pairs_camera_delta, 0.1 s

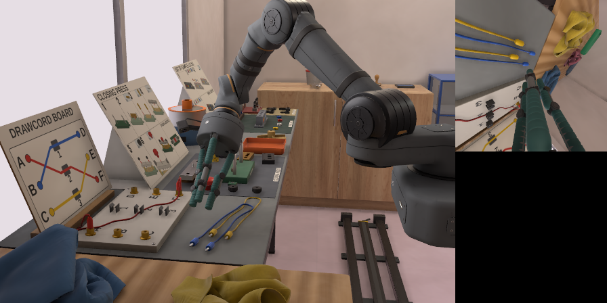R -57 104 1106, -24 85 -47, 78 -12 -62, 25. Base. Camera 457, 0 -97 -25

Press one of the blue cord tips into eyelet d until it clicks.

position x=+12 y=+20 z=+8 rotation rx=-6.8 ry=+4.0 rz=-0.5
